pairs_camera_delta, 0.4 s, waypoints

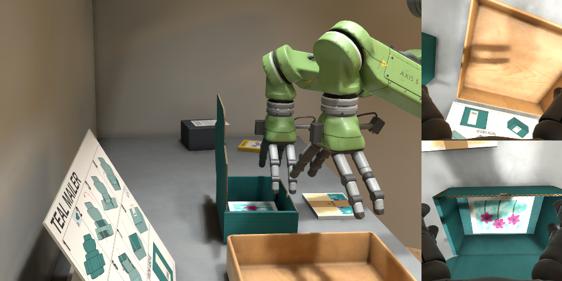R 146 87 1324, -3 97 26, 7 26 -96, 126, tips 19 -92 134, 18 91 135, -18 92 135, -18 -92 135. L 209 99 1014, -1 97 26, 36 25 -90, 126, tips 18 102 127, 18 -101 129, -18 -103 129, -18 102 129. Base. Camera 517, 2 -97 -26

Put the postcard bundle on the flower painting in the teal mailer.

R: position x=+129 y=+16 z=+73 rotation rx=+0.1 ry=-1.3 rz=-0.8 thumb thumb_x=+0 thumb_y=+0 thumb_z=+0 index index_x=+0 index_y=+0 index_z=+0 middle middle_x=+0 middle_y=+0 middle_z=+0 ring ring_x=+0 ring_y=+0 ring_z=+0 | L: position x=+0 y=-1 z=+0 rotation rx=-0.1 ry=+0.0 rz=+0.1 thumb thumb_x=+0 thumb_y=+0 thumb_z=+0 index index_x=+0 index_y=-2 index_z=+0 middle middle_x=+0 middle_y=+0 middle_z=+0 ring ring_x=+0 ring_y=+0 ring_z=+0 | base forward=+0 left=+0 turn_left=+0.0
